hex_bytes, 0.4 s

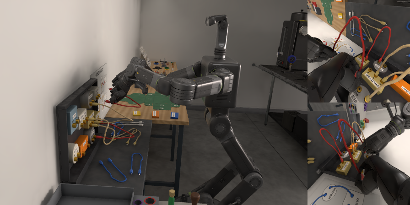R -207 409 1493, -72 70 0, 1 1 -100, 0, tips 17 38 105, 19 55 108, 7 45 62, -10 43 56, -22 42 51. L -203 426 1340, -74 62 -26, -5 -44 -90, 0, tips 17 -38 106, 19 -56 109, 7 -45 62, -10 -43 56, -22 -42 51. Base. Camera 1513, 1 29 96, 100 -4 0

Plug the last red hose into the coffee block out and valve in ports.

7EB995882839807837FFF7FE7EF80C7FB80B80C8008008008008008008008008007AE936942787813859FE97F68528327F17B6833800800800800800800800800800800800800
